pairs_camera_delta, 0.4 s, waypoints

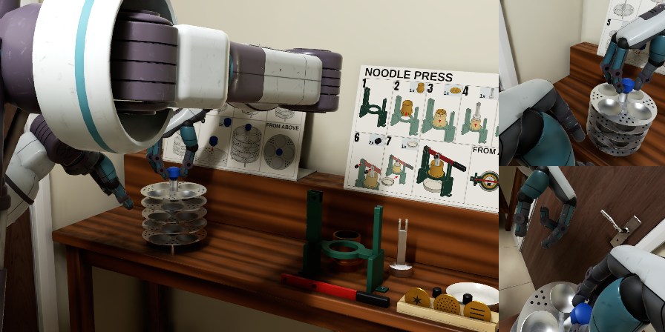R -182 11 1749, 1 97 23, -99 4 -12, 22, tips 22 37 152, 34 79 154, 9 79 154. L -278 71 1603, 53 76 38, 33 22 -92, 18, tips 21 -31 153, 23 -85 155, 9 -54 92. Base. Camera 625, 1 -97 -24

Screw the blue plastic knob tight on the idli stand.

R: position x=+0 y=-1 z=-1 rotation rx=+0.2 ry=+36.8 rz=+10.1 grip=-15 thumb thumb_x=+2 thumb_y=+18 thumb_z=-5 index index_x=-1 index_y=-11 index_z=-3 middle middle_x=+0 middle_y=-9 middle_z=-3 | L: position x=+0 y=+0 z=+0 rotation rx=+0.0 ry=-0.1 rz=+0.1 grip=-1 thumb thumb_x=+0 thumb_y=+0 thumb_z=+0 index index_x=+0 index_y=+0 index_z=-1 middle middle_x=+0 middle_y=+0 middle_z=+0 | base forward=+0 left=+0 turn_left=+0.0
